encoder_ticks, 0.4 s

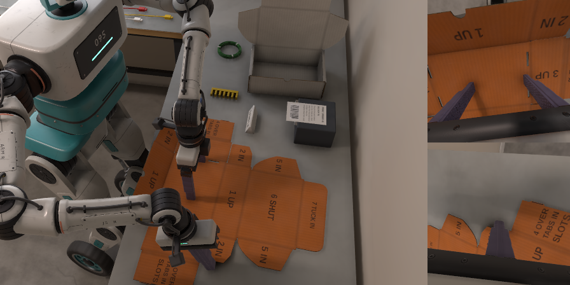R joints 86 56 -91 88 82 -67 -73, 585 -330 22, 33 8 -94, -91 -26 -34, 0. L joints 105 -13 -116 68 113 -69 85, 451 -109 15, 5 1 -100, -19 98 0, 116. Torso joints 336. Base. Camera 761 -732 1040, -24 58 -78, 92 38 0
3028,2691,1012,3044,2981,1285,1216,0,3241,1901,727,2821,3336,1258,3011,116,336,0,0,2048

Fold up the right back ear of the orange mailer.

2993,2724,1053,3024,3089,1330,1207,0,3222,1895,711,2819,3324,1278,3016,116,335,0,0,2048
